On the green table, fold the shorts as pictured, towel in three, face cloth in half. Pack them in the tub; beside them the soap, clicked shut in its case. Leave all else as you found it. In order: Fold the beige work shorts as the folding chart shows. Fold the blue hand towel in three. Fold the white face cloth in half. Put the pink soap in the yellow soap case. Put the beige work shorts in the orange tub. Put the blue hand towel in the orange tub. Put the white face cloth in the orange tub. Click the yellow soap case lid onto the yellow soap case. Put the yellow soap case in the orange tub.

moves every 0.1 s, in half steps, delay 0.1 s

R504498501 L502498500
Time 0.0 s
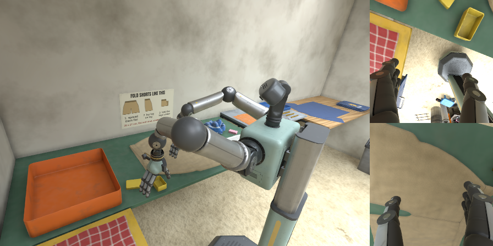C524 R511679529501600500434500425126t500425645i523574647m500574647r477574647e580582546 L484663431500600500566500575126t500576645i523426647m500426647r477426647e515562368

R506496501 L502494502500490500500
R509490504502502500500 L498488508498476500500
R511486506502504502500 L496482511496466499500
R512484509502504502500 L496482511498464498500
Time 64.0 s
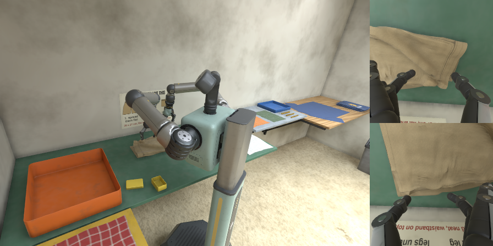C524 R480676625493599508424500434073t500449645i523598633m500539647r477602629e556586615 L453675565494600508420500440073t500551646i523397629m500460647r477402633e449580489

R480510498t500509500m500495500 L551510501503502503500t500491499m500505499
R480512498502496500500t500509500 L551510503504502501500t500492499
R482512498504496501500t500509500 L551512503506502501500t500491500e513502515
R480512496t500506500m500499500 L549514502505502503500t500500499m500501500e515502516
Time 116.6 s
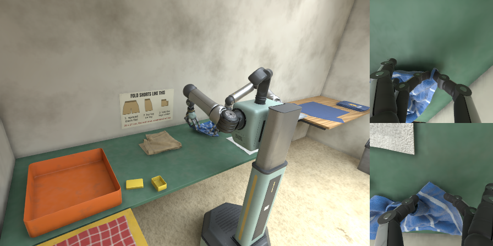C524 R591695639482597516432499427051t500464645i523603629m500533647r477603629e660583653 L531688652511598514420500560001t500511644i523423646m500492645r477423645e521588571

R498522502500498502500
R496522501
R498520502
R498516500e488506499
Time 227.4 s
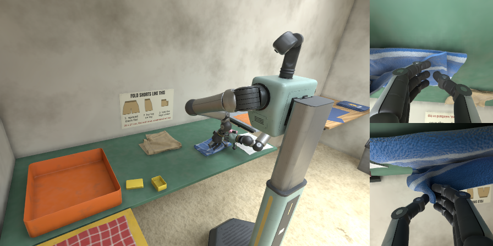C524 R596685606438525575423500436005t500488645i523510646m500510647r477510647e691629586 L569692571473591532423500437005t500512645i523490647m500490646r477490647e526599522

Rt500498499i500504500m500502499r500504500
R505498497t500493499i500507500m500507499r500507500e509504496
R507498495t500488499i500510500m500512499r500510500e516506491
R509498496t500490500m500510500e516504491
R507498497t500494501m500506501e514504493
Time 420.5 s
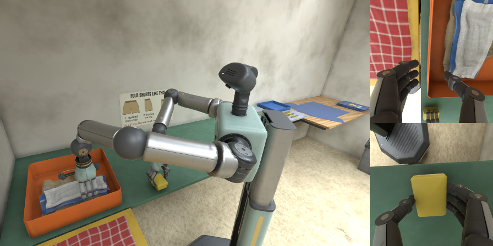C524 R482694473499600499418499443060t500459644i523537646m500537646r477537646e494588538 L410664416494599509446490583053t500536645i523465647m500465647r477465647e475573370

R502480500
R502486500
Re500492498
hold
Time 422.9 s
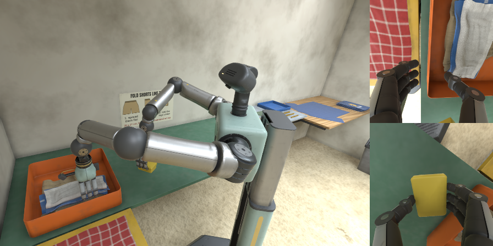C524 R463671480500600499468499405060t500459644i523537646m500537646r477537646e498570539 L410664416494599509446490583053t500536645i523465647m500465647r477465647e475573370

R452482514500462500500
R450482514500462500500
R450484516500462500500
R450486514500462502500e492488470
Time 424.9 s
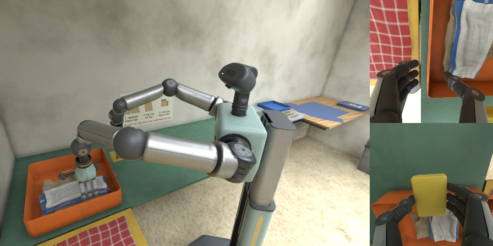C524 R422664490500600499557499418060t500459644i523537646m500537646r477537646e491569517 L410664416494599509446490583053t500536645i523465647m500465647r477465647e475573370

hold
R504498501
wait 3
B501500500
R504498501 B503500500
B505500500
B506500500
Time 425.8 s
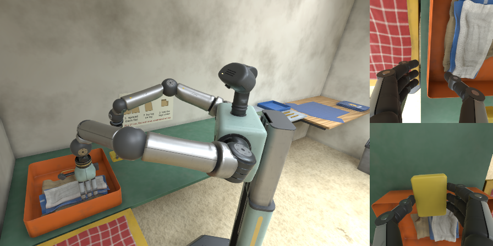C524 R422664490500600499557499418060t500459645i523537646m500537646r477537646e491569517 L409664416494599509446490583053t500536645i523465647m500465647r477465647e475573370

B507500500
R504498501 B508499499
B509499499
B509500500
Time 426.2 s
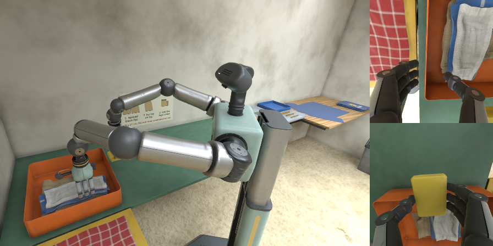C524 R418664491500600499557499418060t500459645i523537646m500537646r477537646e488569517 L406664416494599509446490584053t500536645i523465647m500465647r477465647e472573371

B510500500
B510500499
B510499499
B510499499
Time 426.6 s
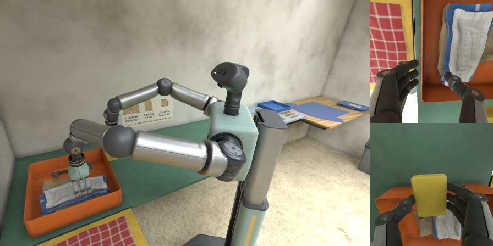C524 R414664492500600499557499418060t500459645i523537646m500537646r477537646e484569518 L401664417494599509446490584053t500536645i523465647m500465647r477465647e467573372

B510500500
B509500500
B508500500
B507500500
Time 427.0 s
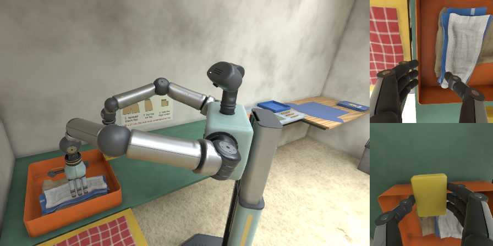C524 R410664493500600499557499418060t500459645i523537646m500537646r477537646e480569519 L397664418494599509446490584053t500536645i523465647m500465647r477465647e463573373

B506500499
B505499499
B504499500
hold
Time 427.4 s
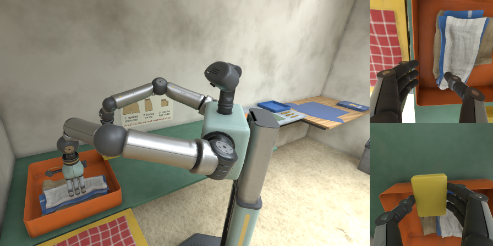C524 R408664494500600499557499418060t500459644i523537646m500537646r477537646e477569520 L395664419494599509446490584053t500536645i523465647m500465647r477465647e460573373

hold
B501500500
B503500500
B504500500
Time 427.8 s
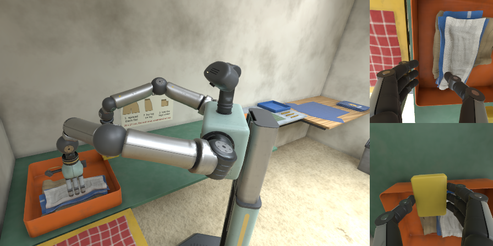C524 R407664494500600499557499418060t500459644i523537646m500537646r477537646e477569520 L395664419494599509446490584053t500536645i523465647m500465647r477465647e460573373

B506500499
B507500499
B508500500
B509500500
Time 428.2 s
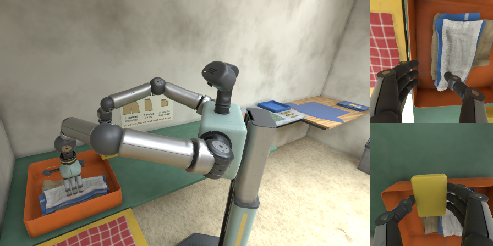C524 R405664495500600499557499418060t500459644i523537646m500537646r477537646e474569520 L392664420495599509446490584053t500536645i523465647m500465647r477465647e457573374

B510500499
B510499499
B510499500
B510500500
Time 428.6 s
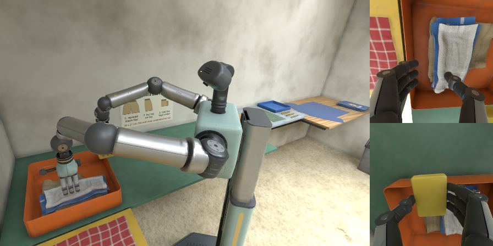C524 R400664496500600499557499418060t500459645i523537646m500537646r477537646e470569521 L387664421494599509446490584053t500536645i523465647m500465647r477465647e453573375

B510500499
B509500499
B509499500
B508499500
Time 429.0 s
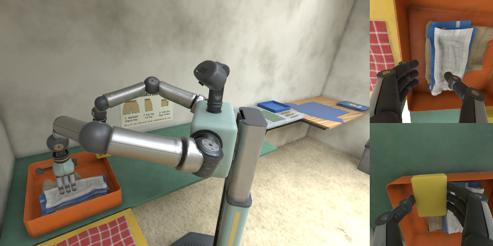C524 R396664496500600499556499417060t500459645i523537646m500537646r477537646e466569522 L383664422495599509447490584053t500536645i523465647m500465647r477465647e449573376

B506500500
B504500499
B503500500
hold
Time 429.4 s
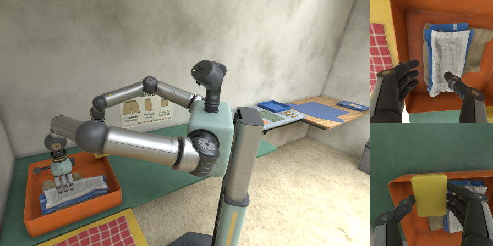C524 R394664497500600499556499417060t500459644i523537646m500537646r477537646e464569523 L381664423495599509447490584053t500536645i523465647m500465647r477465647e446573376

hold
B502500499
B503500499
B505500500
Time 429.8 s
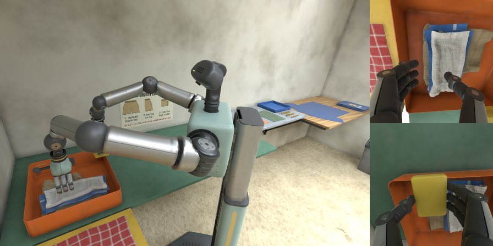C524 R394664497500600499556499417060t500459645i523537646m500537646r477537646e463569523 L380664423494599509447490584053t500536645i523465647m500465647r477465647e445573376

B506500500
B507499500
B508499499
B509500500
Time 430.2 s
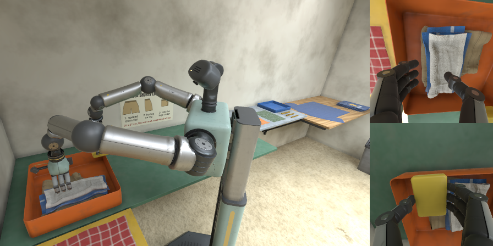C524 R391664498500600499556499417060t500459644i523537646m500537646r477537646e461569523 L377664423495599509447490584053t500536645i523465647m500465647r477465647e443573377

B510500500
B510500499
B510499499
B510499499
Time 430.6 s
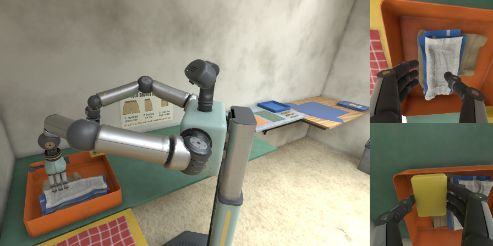C524 R387664499500600499556499417060t500459644i523537646m500537646r477537646e457569524 L373664424495599509447490584053t500536645i523465647m500465647r477465647e439573378

B510500500
B510500500
B509500500
B508500499
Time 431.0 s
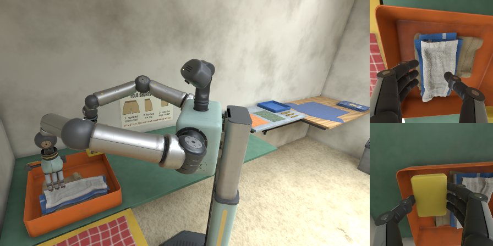C524 R382664500500600499556499417060t500459645i523537646m500537646r477537646e453569525 L369664425495599509447490584053t500536645i523465647m500465647r477465647e434573379

B507500499
B505499500
B504499500
hold
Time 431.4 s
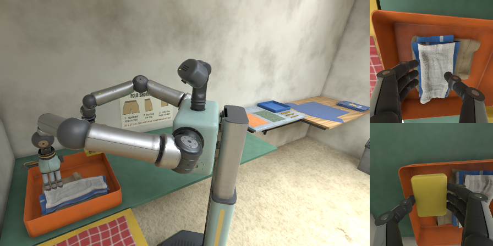C524 R380664501500600499556499417060t500459645i523537646m500537646r477537646e450569526 L366664426495599509447490584053t500536645i523465647m500465647r477465647e431573379

B501500500
R504498501 B502500500
B504500500
B507500500
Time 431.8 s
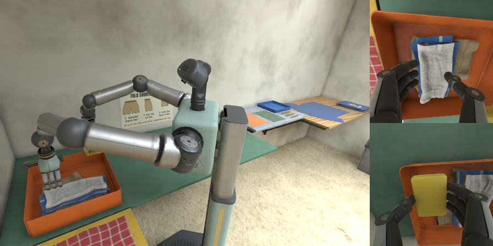C524 R379664501500600499556499417060t500459645i523537646m500537646r477537646e449569526 L366664426494599509447490584053t500536645i523465647m500465647r477465647e430573380

B508500500
B507500499
B504500499
hold
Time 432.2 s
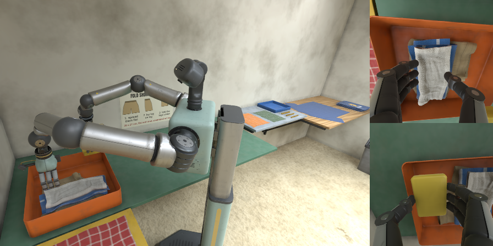C524 R376665502501600499556499417060t500459645i523537646m500537646r477537646e446569527 L362665427495599509447490584053t500536645i523465647m500465647r477465647e427573380

hold
hold
hold
hold
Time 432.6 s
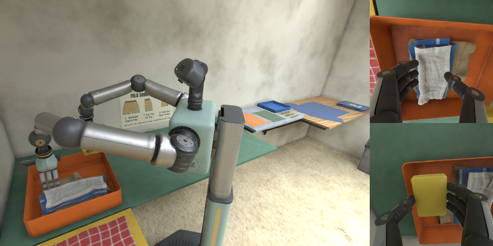C524 R376664502500600499556499417060t500459644i523537646m500537646r477537646e446569527 L363664427494599509447490584053t500536645i523465647m500465647r477465647e427573380

hold
hold
hold
hold
